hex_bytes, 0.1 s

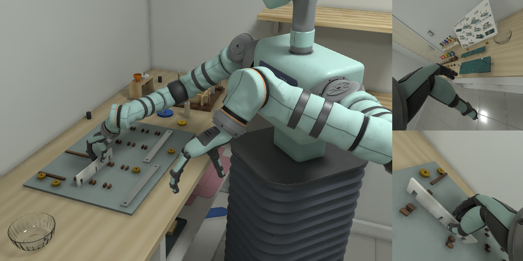R -323 775 1215, 0 100 0, -91 0 40, 20, tips 13 23 104, 17 56 105, 3 55 105. L 12 467 663, 0 100 0, 91 0 42, 81, tips 13 10 103, 18 -89 104, 3 -90 105. Base. Camera 828, 1 48 88, 100 -2 0

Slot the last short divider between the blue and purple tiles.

800801831800800800BFF800800800800800800800800800800800800800800800000800800800800800800800800800800800800
